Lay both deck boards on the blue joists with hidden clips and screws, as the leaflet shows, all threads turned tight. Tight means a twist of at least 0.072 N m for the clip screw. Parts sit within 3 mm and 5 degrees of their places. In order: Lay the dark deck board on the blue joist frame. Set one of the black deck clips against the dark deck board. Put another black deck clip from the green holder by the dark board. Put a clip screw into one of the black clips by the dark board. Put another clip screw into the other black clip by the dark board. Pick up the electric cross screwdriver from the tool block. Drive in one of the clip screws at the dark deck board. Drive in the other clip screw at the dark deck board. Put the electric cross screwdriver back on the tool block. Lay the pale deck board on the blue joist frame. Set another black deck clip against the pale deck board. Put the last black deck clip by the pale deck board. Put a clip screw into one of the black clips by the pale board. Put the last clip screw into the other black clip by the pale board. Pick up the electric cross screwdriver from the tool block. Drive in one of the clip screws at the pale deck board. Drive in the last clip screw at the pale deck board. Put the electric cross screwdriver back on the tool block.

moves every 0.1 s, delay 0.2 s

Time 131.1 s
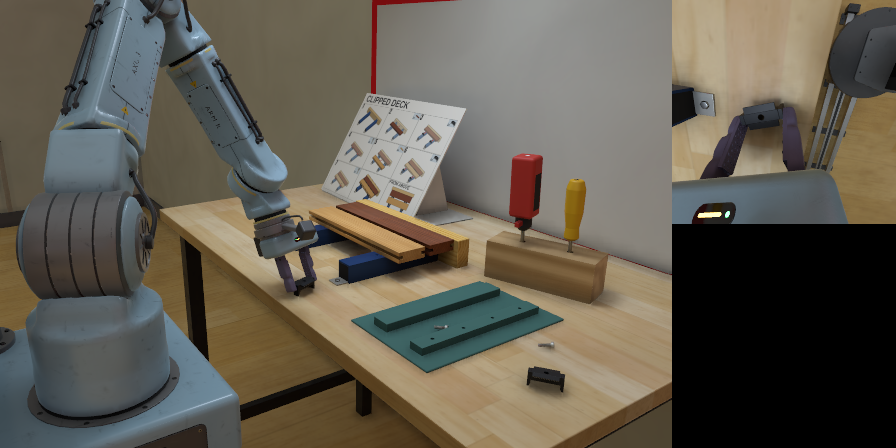C517 R482603488529593476438500422042e428485483

R500484500e493491490
R500489500
R500495500
R500498500
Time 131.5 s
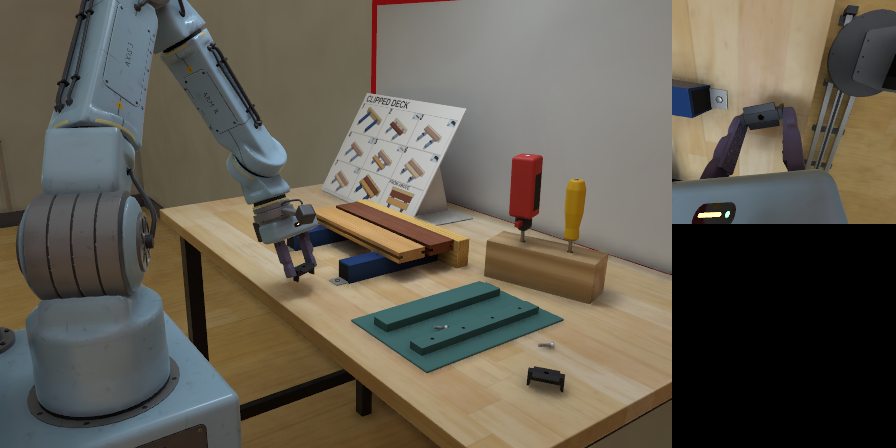C517 R482596488529593477438500422042e426481479

hold
hold
R501498504500497500500
R501495509500494500500
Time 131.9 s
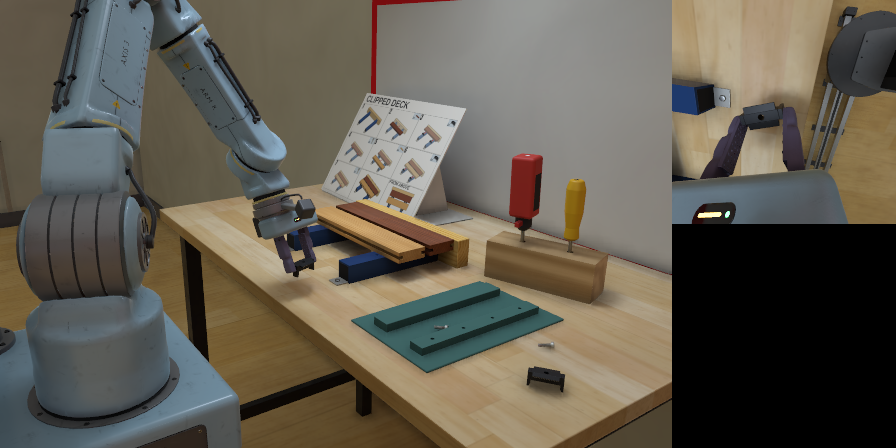C517 R482595488529593476438500422042e425480478

R502492516500489500500
R503490522500485500500
R504489527500483500500
R504489530500482500500
